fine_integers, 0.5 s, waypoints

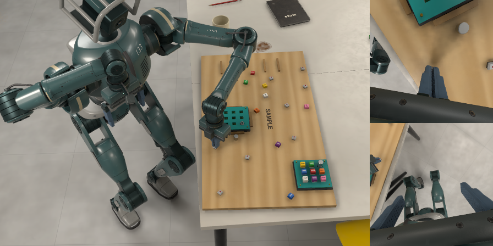R 322 -144 373, 0 0 -100, 0 -100 0, 110. L 420 134 49, 0 0 -100, 98 18 0, 3. Base. Camera 1239 -591 1450, -53 38 -76, 66 75 -8
32196,-14406,37328,-31396,4,11,11000,41988,13423,4882,20166,24087,22,258,0,0,0

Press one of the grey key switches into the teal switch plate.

32170,-14410,37349,-31395,4,4,11000,39965,21722,7609,14561,27816,45,0,0,-15,-1
